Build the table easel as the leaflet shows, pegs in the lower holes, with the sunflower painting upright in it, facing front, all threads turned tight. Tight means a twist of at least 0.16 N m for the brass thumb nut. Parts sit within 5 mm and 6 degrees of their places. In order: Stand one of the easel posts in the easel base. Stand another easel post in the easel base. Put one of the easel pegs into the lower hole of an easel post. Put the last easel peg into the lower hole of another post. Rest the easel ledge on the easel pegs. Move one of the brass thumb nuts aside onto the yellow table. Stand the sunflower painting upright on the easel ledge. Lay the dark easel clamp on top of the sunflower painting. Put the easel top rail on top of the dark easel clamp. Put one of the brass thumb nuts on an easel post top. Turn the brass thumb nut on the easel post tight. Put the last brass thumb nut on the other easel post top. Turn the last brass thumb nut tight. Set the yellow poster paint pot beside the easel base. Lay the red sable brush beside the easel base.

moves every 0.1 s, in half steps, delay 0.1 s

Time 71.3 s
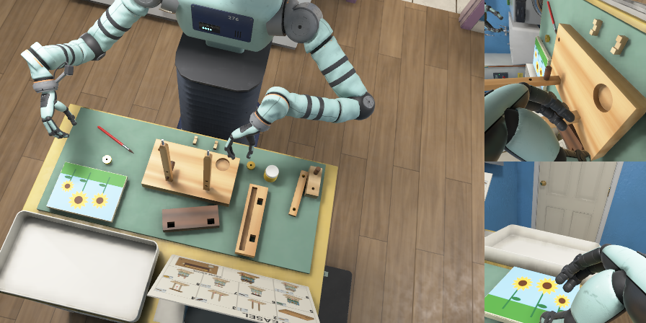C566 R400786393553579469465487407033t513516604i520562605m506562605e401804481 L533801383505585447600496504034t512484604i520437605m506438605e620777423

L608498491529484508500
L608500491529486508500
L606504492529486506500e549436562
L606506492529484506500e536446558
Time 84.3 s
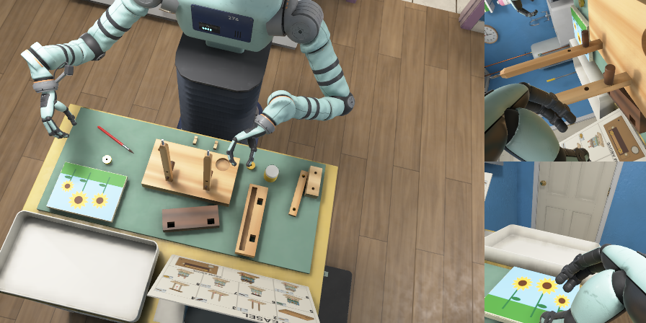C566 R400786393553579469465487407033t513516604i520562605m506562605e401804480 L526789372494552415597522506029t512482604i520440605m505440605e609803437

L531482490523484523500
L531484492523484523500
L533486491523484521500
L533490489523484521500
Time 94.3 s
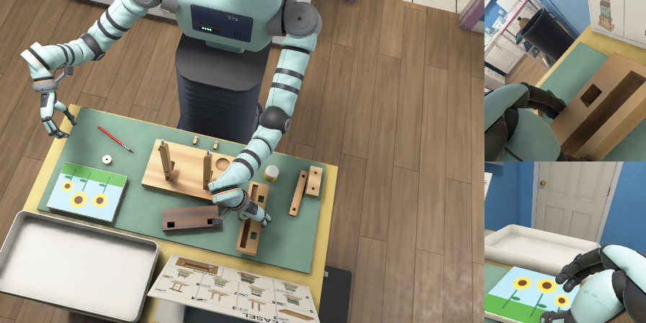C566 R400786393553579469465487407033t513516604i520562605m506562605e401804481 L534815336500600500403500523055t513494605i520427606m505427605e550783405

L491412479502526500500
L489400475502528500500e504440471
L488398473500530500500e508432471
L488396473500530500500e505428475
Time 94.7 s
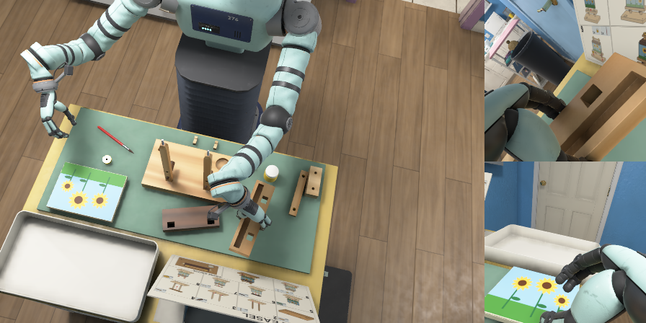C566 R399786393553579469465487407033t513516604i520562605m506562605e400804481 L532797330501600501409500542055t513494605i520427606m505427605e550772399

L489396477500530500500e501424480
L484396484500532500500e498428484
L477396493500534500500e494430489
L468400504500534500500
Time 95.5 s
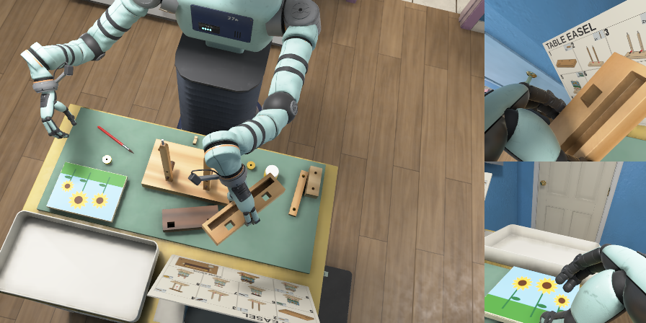C566 R400786393553579469465487407033t513516604i520562605m506562605e401804481 L518754328502600501441501581055t513494605i520427606m505427605e545746396

L447420542502534500500
L446430548500536500500e477470509
L447444556500536500500e477486509
L453462557500532500500e508478499
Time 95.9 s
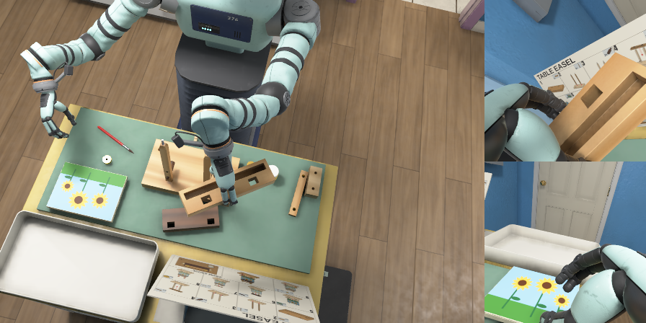C566 R400786393553579469465487407033t513516604i520562605m506562605e400804481 L504737338503600501467500595055t512494605i520427606m506426605e539740399

L461480554502528500500e535476493
L469492553502526500500e535478491
L464500561502528502500e537482493
L458510574504534501500e533484493
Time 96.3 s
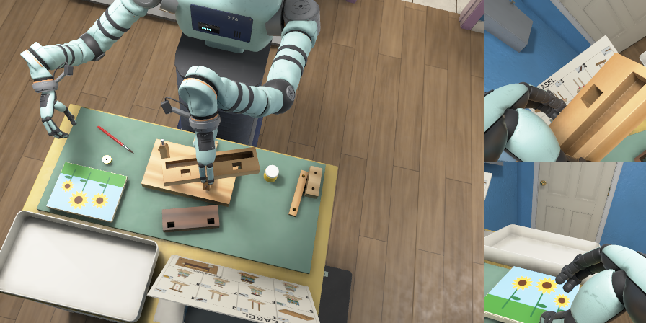C566 R400786393553579469465487407033t513516604i520562605m506562605e401804481 L495735350503600499489501599055t512494605i520427606m506426605e547735397

L455518581504536499500e528488496
L456520579504536499500e520488497
L463520568504530501500e518490500
L473520552502522502500e514492500
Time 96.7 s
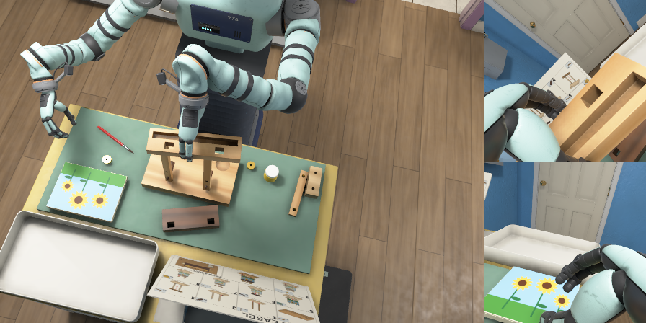C566 R399786393553579469465487407033t513516604i520562605m506562605e401804481 L485740366504600500515500599055t512494605i520427606m506426605e552732396

L484522532502514502500e508502499
L496526517502506502500e501520496
R502496502 L501518506502502500500e497520496
Le496510499
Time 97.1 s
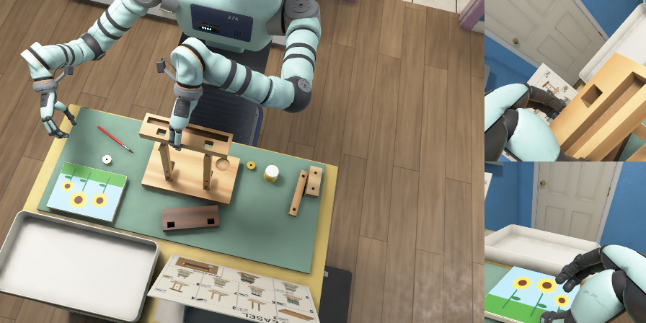C566 R400786393553579469465487407033t513516604i520562605m506562605e401804481 L482745371504600500522499598055t512494605i520427606m506426605e553734395

hold
hold
hold
Lt502477497
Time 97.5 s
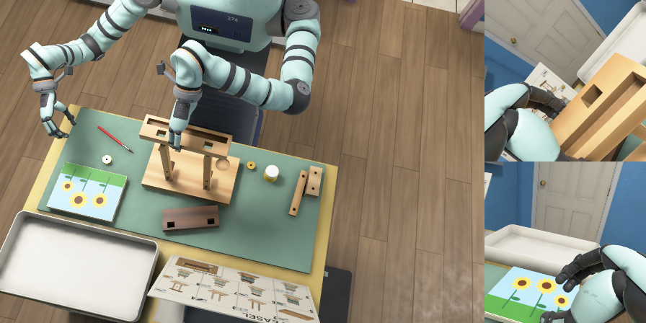C566 R399786393553579468465487407033t513516604i520562605m506562605e400804481 L482745371504600500522499598055t512494605i520427606m506426605e553734395

hold
L504496501
L504496501
hold
hold
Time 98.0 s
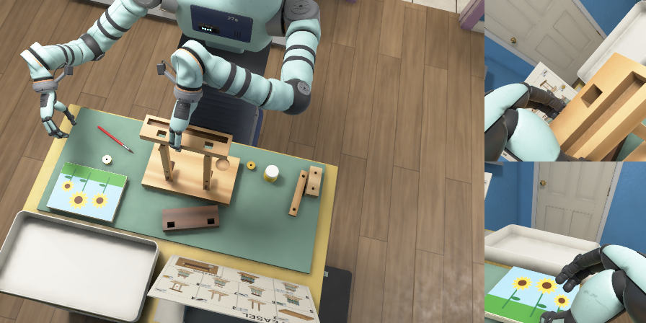C566 R400786393553579469465487407033t513516604i520562605m506562605e400804481 L482745371504600501522499598055t512494605i520427606m506427605e553734395

L503506504
L502516502498498500500
L502522502
L503522504
L505520503
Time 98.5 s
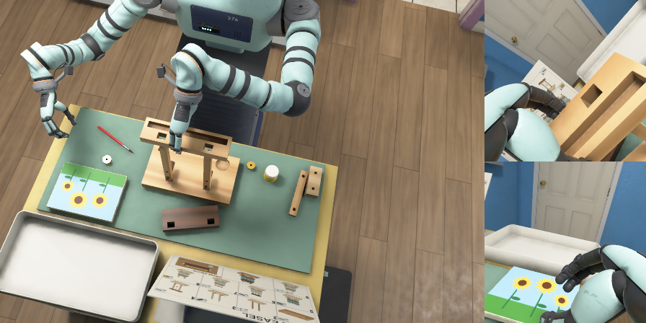C566 R400786393553579469465487407033t513516604i520562605m506562605e400804481 L482750371504600500521499598055t512494605i520427606m506427605e554737395

L504520501
L502522502
L503522504
L503520504
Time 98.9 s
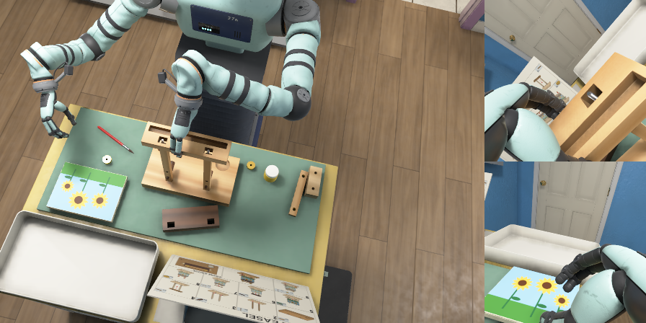C566 R400786393553579469465487407033t513516604i520562605m506562605e400804481 L482755371504600500521499598055t512494605i520427606m506427605e555741394

L502518502
L502510502
hold
hold
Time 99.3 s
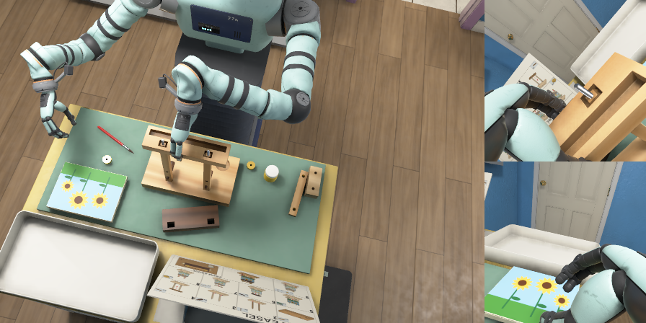C566 R400786393553579469465487407033t513516604i520562605m506562605e400804481 L482759370504600500521499598055t512494605i520427606m506427605e555743394

hold
L504516501
L504538501e500540500
L502550502e500550502
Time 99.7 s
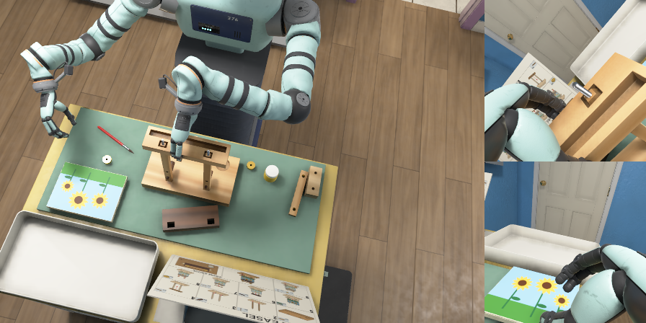C566 R399786393553579468465487407033t513516604i520562605m506562605e400804481 L482764370504600500521499598055t512494605i520427606m506427605e555747394

L503556504e502550502
L503560504e505552503
L503560504
L502558502
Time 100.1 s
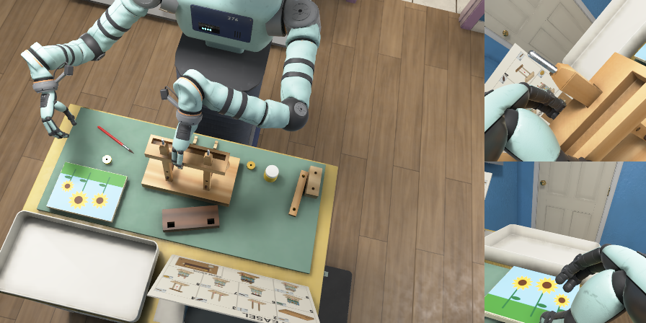C566 R400786393553579469465487407033t513516604i520562605m506562605e400804481 L482776370504600500521499598055t512494605i520427606m506427605e557758395

L502560502
L503558504
L503558504
L502558502
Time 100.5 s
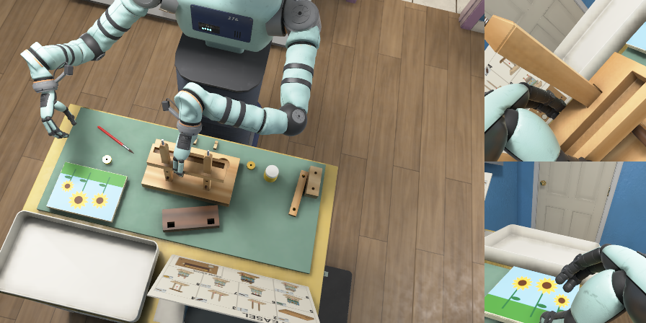C566 R400786393553579469465487407033t513516604i520562605m506562605e400804481 L482792371504600500521499598055t512494605i520427606m506427605e558767397

L502552502
L503540504
L503528504
L502520502
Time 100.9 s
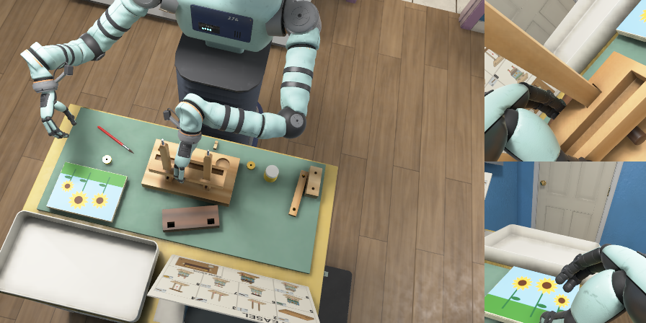C566 R400786393553579469465487407033t513516604i520562605m506562605e400804481 L482801371504600500521499598055t512494605i520427606m506427605e559773398

L502516502
L502508502
L502500502t502482499i499508500m500509499
Lt501494500i500503500m500503500
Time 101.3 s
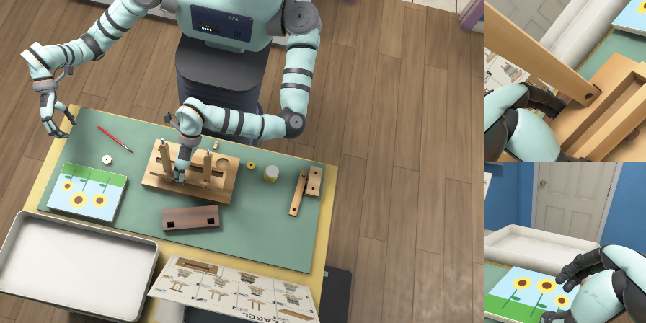C566 R400786393553579468465487407033t513516604i520562605m506562605e401804481 L482805371504600500521499598055t513494605i520427606m506426605e559775399

Lt500501500i500499500m500499500
Lt500501500
Lt500501500i500498500m500498500
Lt500502500i500497500m500498500
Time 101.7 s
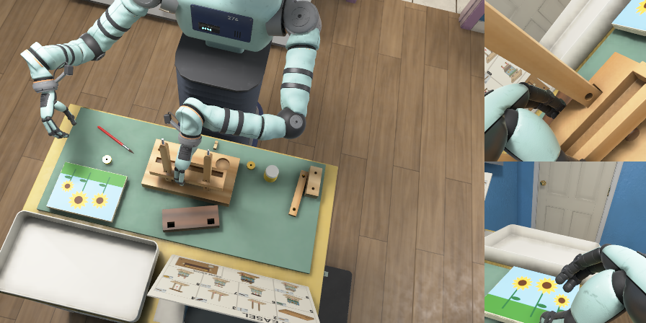C566 R400786393553579469465487407033t513516604i520562605m506562605e401804481 L482805371504600500521499598059t513496605i520425606m506425605e559775399

Lt500506500i500494500m500494500
Lt500509500i500493500m500493500
Lt500507500
Lt500503500i500498500
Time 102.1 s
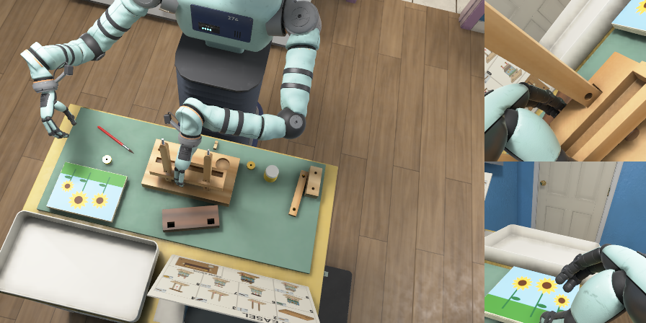C566 R400786393553579469465487407033t513516604i520562605m506562605e401804481 L482805371504600500521499598074t512504605i520418606m506418605e559775399

L502494502
L502480502
L502464502
L503458504
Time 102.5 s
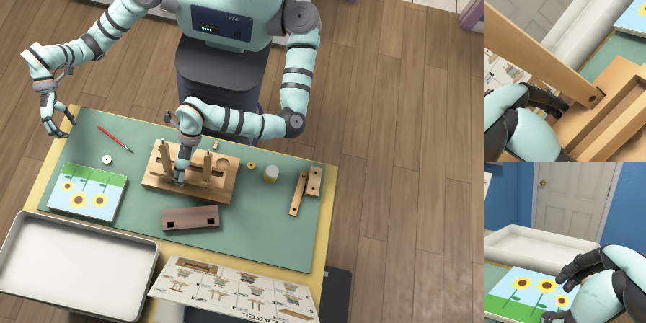C566 R400786393553579469465487407033t513516604i520562605m506562605e401804481 L482801370504600500521499598075t512504605i520417606m506417605e559773398

L505460503
L504474501
L502490502
hold
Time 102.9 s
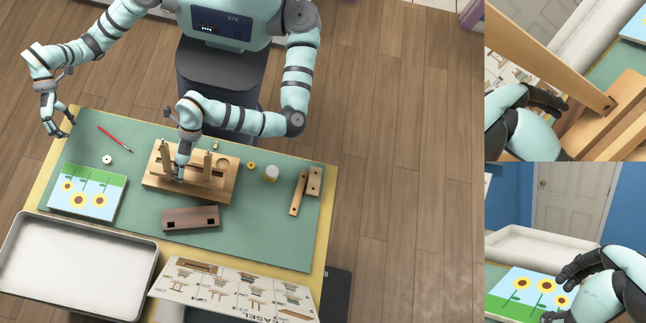C566 R400786393553579469465487407033t513516604i520562605m506562605e401804481 L482796371504600500521499598075t512504605i520417606m506417605e558770397

hold
R514512498505498509500t500497500i500503500m500503500
R527528494511496521500t500494500i500506500m500506500
R535538491514496526500
R537542489514496528500
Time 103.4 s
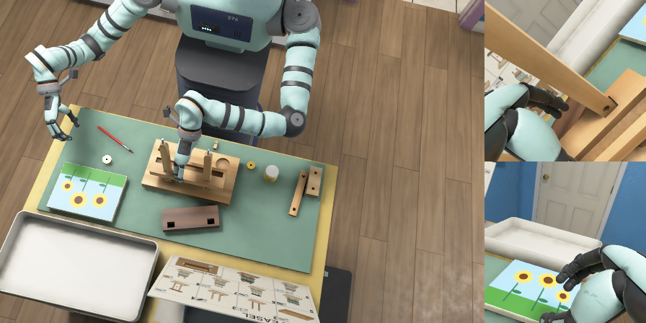C566 R403791392546585474468489406040t512513604i520566605m506566605e401805480 L482796371504600500521499598075t512504605i520417606m506417605e558770397

R537542489514496528500e516510484
R537542491514494526500e520510481
R537542491512494527500
R537542491512496529500
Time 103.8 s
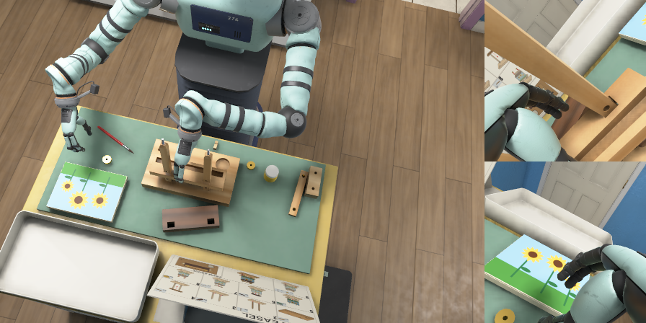C566 R410802389528595485473493404045t512511604i520568605m506568605e405807477 L482796371504600500521499598075t512504605i520417606m506417605e558770397

R537544491514496528500
R539544491514494528500
R535538491513496524500
R527530492511496519500
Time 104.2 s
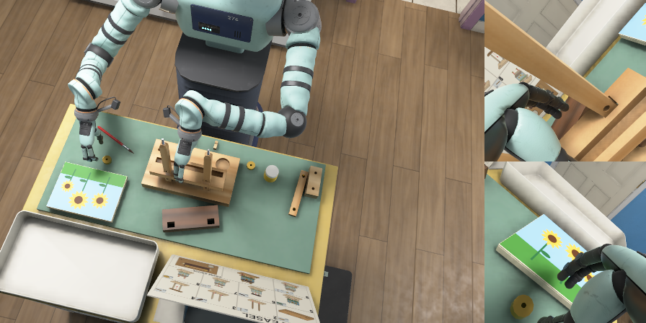C566 R417812387507600496477498403045t512511604i520568605m506568605e408808473 L482796371504600500521499598075t512504605i520417606m506417605e558770397

R516514496506498511500
R506502501
hold
hold
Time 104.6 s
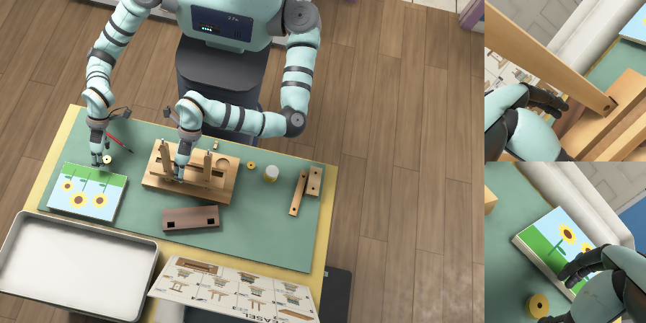C566 R419816386500600500478500402045t512511604i520568605m506568605e409808472 L482796371504600500521499598075t512504605i520417606m506417605e558770397

R502510502
R502526502
R500528502
R502524502t500504500i500497500m500497500
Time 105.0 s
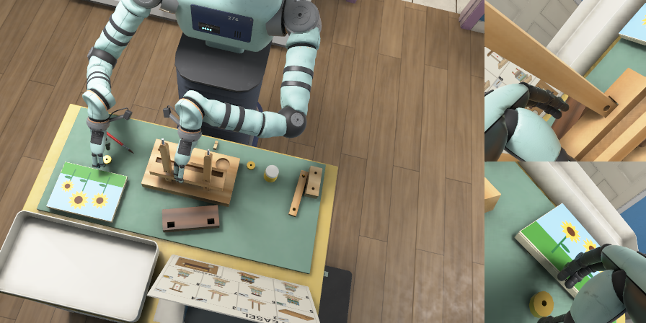C566 R419821386500600500478500402045t512511604i520568605m506568605e410809474 L482796371504600500521499598075t512504605i520417606m506417605e558770397

R502524502t500506500i500495500m500495500
R502520502
R502512502t500505500i500495500m500496500
Rt500504500i500495500m500496500
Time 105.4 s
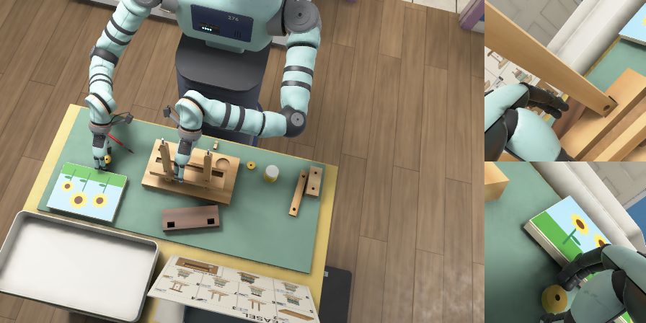C566 R420825386500600500478500402035t513516604i520564605m506562605e410810476 L482796371504600500521499598075t512504605i520417606m506417605e558770397

Rt500504500i500495500m500496500
Rt500504500i500495500m500496500
Rt500504500i500495500m500496500
Rt500504500i500494500m500496500
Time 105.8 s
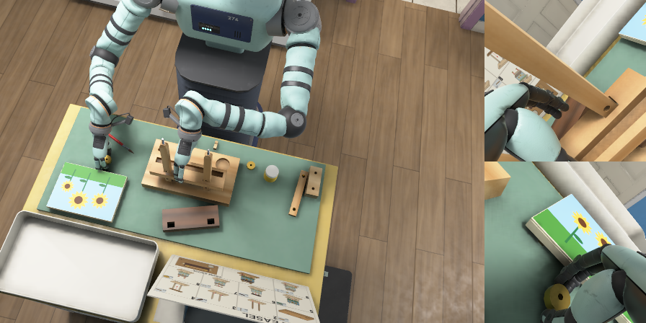C566 R419825386500600500478500402026t513520604i520558605m506558605e410810476 L482796371504600500521499598075t512504605i520417606m506417605e558770397

Rt500499500i500494500m500495500
Rt500505499i500497499m500498499
Rt501512497i499496498m499496498
Rt502519495i499495498m499495498
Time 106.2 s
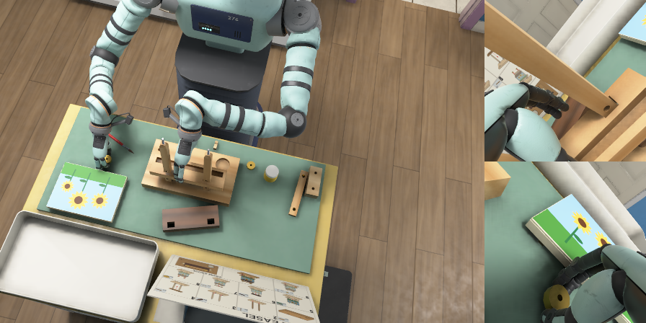C566 R419825386500600500478500402023t512519605i520555606m506555605e410810476 L482796371504600500521499598075t512504605i520417606m506417605e558770397

Rt502517495i499494498m499495498
R502494502i499491498m500493498
R502484502t501515496m500492497
R500472502
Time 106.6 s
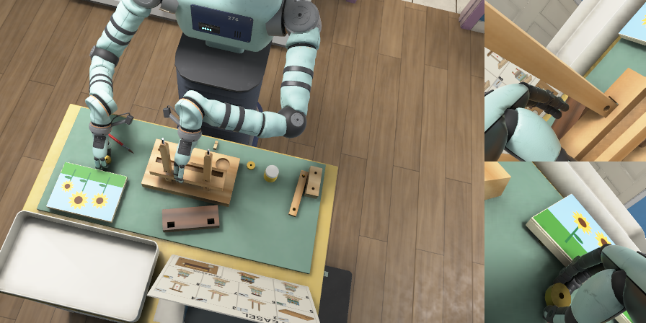C566 R420825386500600500478500402020t513523604i520556605m505556605e410810475 L482796371504600500521499598075t512504605i520417606m506417605e558770397

R500468502
R502470502
R502480502
hold
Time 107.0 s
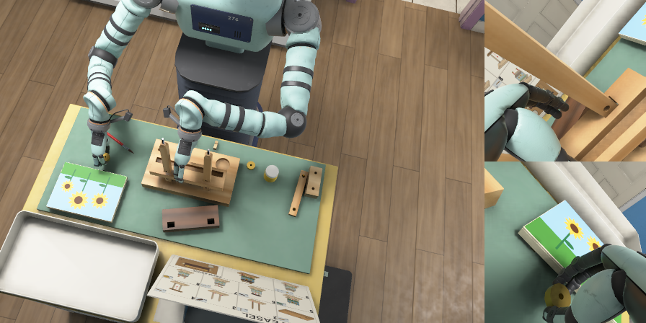C566 R419819386500600500478500402020t512522604i520555606m505555605e409809473 L482796371504600500521499598075t512504605i520417606m506417605e558770397

hold
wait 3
R504494499
hold
hold
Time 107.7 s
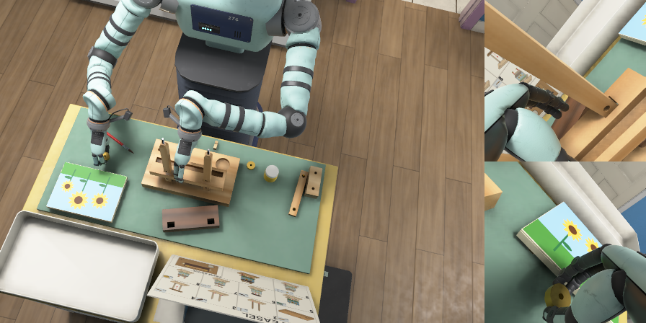C566 R420819386500600500478500402020t512522604i520555606m505555605e409809473 L482796371504600500521499598075t512504605i520417606m506417605e558770397

hold
R513496518498494500500
R525496537498486502500
R533496552500482502500
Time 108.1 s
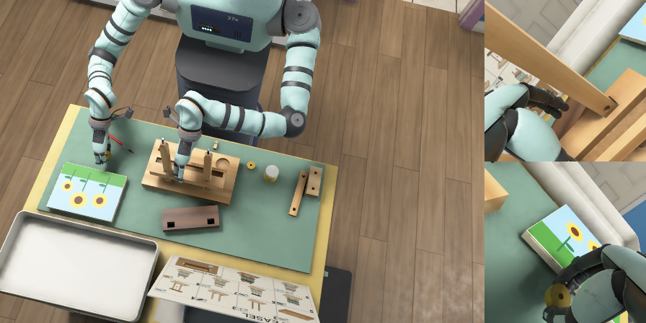C566 R422819390500600499483499401020t512522604i520555606m505555605e409810476 L482796371504600500521499598075t512504605i520417606m506417605e558770397

R539496561500478500500e501514540
R538496555500480500500
R533496548502482500500
R536498554502480500500
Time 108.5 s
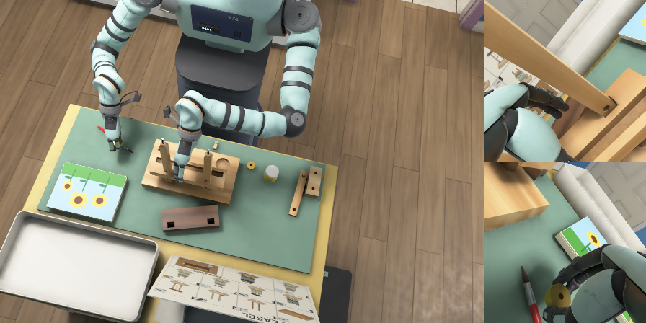C566 R431819403499600499500499400020t512522604i520555606m505555605e409812485 L482796371504600500521499598075t512504605i520417606m506417605e558770397

R538498559500480500500
R536500554500482500500
R528504541500484500500
R518512526
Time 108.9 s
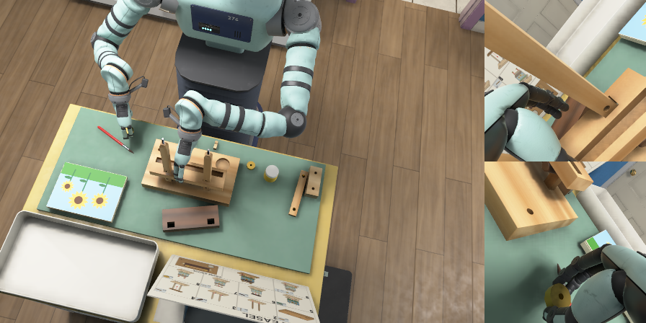C566 R437819412499600498512499401020t512522604i520555606m505555605e408813494 L482796371504600500521499598075t512504605i520417606m506417605e558770397

R510518513502496500500
R505512503
R502502502
hold
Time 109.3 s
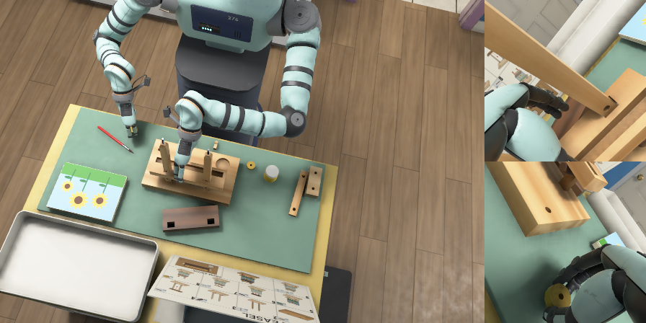C566 R438823414499600499513500401020t512522604i520555606m505555605e409814496 L482796371504600500521499598075t512504605i520417606m506417605e558770397

hold
R500502502500500498500
R500510502
R502512502e513508506
R500510502
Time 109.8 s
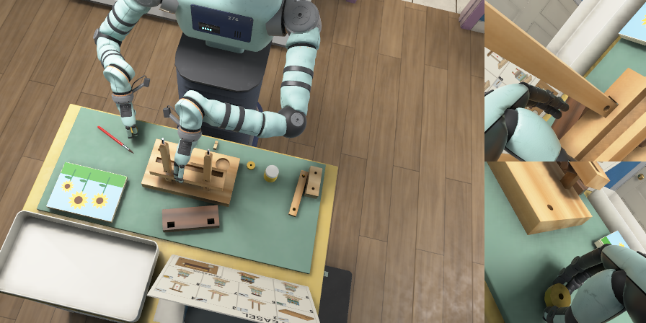C566 R438825414500600499513499401020t512522604i520555606m505555605e411815498 L482796371504600500521499598075t512504605i520417606m506417605e558770397

R500504502
R502500502t502512497i499493498m500495498
Rt501504499i499498499m500498499
R502500502502500500500t500499500i500501500m500501500
Ri500502500m500501500
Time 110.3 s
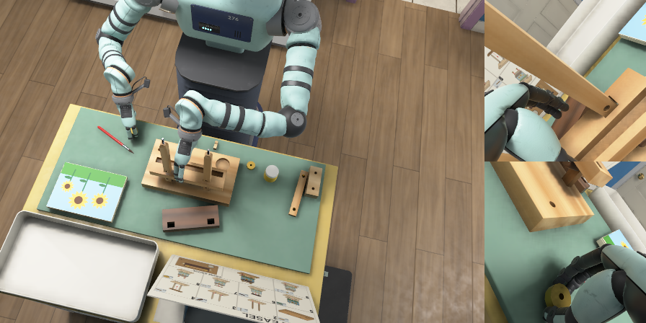C566 R438825414500600499513499401021t512522604i520556605m505556605e411815498 L482796371504600500521499598075t512504605i520417606m506417605e558770397

Rt500498500i500502500m500502500
Rt500498500i500503500m500502500
Rt500494500i500508500m500506500
Rt501493500i500508500
Rt501493500i500508500m500505500
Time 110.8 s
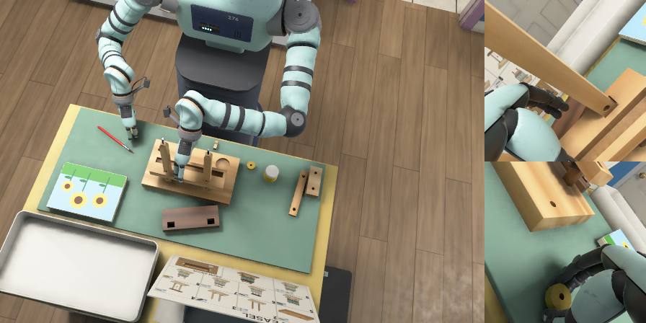C566 R438826414500600500513500401032t512517604i520562605m505562605e411815498 L482796371504600500521499598075t512504605i520417606m506417605e558770397

Rt501494500i500506500m500503500
R502496500t501496501m500503501
R502480500
R502464502t500502500i500501500m500501500
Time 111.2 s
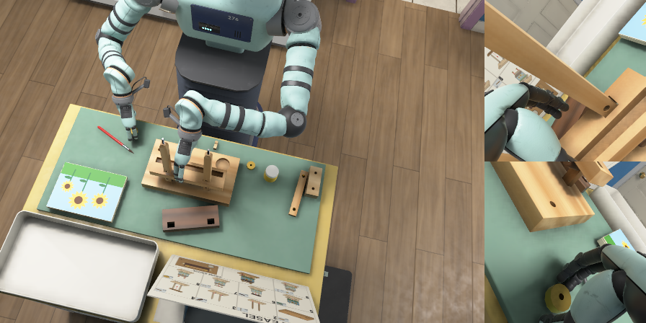C566 R438824414500600500513500401040t513512605i520566605m505564605e410814497 L482796371504600500521499598075t512504605i520417606m506417605e558770397

R500458502t500510499i500496500m500496499
R500460502t500502500i500499501m500499500
R502474502t500506499i500497500m500497499
R502490502t500498500m500501500
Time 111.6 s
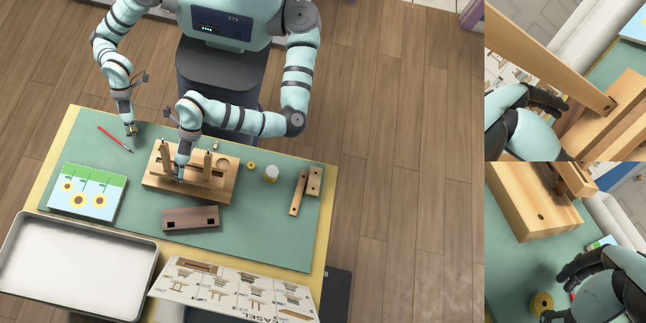C566 R438817414500600500513500401034t513517604i520565606m505563605e407812493 L482796371504600500521499598075t512504605i520417606m506417605e558770397

hold
hold
R485484492497506492500 L506472501499500504500
R465468483494510483500 L510446501499500508500
R452458476493514477500e491492495 L512420500499498510500
